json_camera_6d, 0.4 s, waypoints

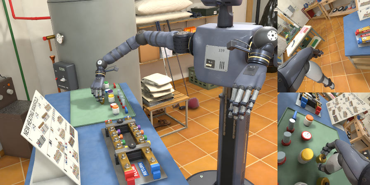R -233 39 1653, 7 94 35, -23 35 -91, 33, tips 15 22 124, 24 70 126, 6 70 126, -10 40 66, -21 40 59. L 318 47 817, 8 92 38, 70 -32 64, 96, tips 15 12 123, 21 -106 124, 4 -106 125, -13 -107 122, -28 -104 102. Base. Camera 682, -8 -92 -38
{"right": {"position": [-0.233, 0.039, 1.653], "rotation": [0.970, 0.019, -0.243, -0.233, 0.352, -0.906], "gripper": 0.033, "thumb": [0.015, 0.022, 0.124], "index": [0.024, 0.070, 0.126], "middle": [0.006, 0.070, 0.126], "ring": [-0.010, 0.040, 0.066], "little": [-0.021, 0.040, 0.059]}, "left": {"position": [0.318, 0.047, 0.817], "rotation": [-0.712, -0.213, 0.669, 0.698, -0.319, 0.641], "gripper": 0.096, "thumb": [0.015, 0.012, 0.123], "index": [0.021, -0.106, 0.124], "middle": [0.004, -0.106, 0.125], "ring": [-0.013, -0.107, 0.122], "little": [-0.028, -0.104, 0.102]}, "base": [0.000, 0.000, 0.000]}

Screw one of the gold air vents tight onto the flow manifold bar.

{"right": {"position": [-0.233, 0.039, 1.653], "rotation": [0.970, 0.019, -0.243, -0.234, 0.352, -0.906], "gripper": 0.011, "thumb": [0.015, 0.026, 0.124], "index": [0.024, 0.064, 0.126], "middle": [0.006, 0.063, 0.126], "ring": [-0.010, 0.040, 0.065], "little": [-0.021, 0.040, 0.059]}, "left": {"position": [0.319, 0.047, 0.816], "rotation": [-0.712, -0.213, 0.669, 0.698, -0.319, 0.641], "gripper": 0.096, "thumb": [0.015, 0.012, 0.123], "index": [0.021, -0.106, 0.124], "middle": [0.004, -0.106, 0.125], "ring": [-0.013, -0.107, 0.122], "little": [-0.028, -0.104, 0.102]}, "base": [0.000, 0.000, 0.000]}
